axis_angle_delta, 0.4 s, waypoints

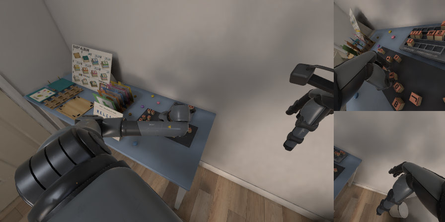R 441 -53 382, 0 0 -100, 100 0 0, 96, tips 17 -13 122, 29 106 123, 6 107 125, -18 107 121. L 463 348 32, -1 0 -100, -18 -98 0, 6, tips 17 -30 123, 25 -62 125, 6 -44 75, -13 -40 67. Camera 111 53 621, 53 45 -72, 65 -76 0

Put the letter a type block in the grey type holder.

right position: 0.0 0.0 0.0
left position: 0.0 -0.2 0.1; rotation: -0.63 -0.77 -0.09 0.1; gripper: 0.0; thumb: 0.2 -1.9 -0.6; index: -0.2 2.0 -0.7; middle: 0.0 0.0 -0.3; ring: 0.0 0.0 -0.3
